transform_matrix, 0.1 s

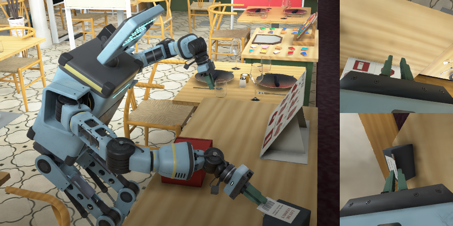R 825 -369 867, 85 -30 -43, -41 13 -90, 9. L 488 363 964, 34 1 -94, -1 100 0, 22. Base. Camera 919 -1490 1692, -30 86 -42, 95 32 -4
right matrix: -0.324 -0.408 0.853 0.825 -0.946 0.133 -0.296 -0.369 0.008 -0.903 -0.429 0.867; gripper: 0.009
left matrix: -0.940 -0.011 0.342 0.488 -0.010 1.000 0.005 0.363 -0.342 0.002 -0.940 0.964; gripper: 0.022
base: 0.000 0.000 0.000

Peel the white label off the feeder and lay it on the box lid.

right matrix: -0.322 -0.408 0.854 0.825 -0.947 0.132 -0.294 -0.369 0.007 -0.904 -0.428 0.870; gripper: 0.000
left matrix: -0.940 -0.011 0.342 0.488 -0.010 1.000 0.005 0.363 -0.342 0.001 -0.940 0.964
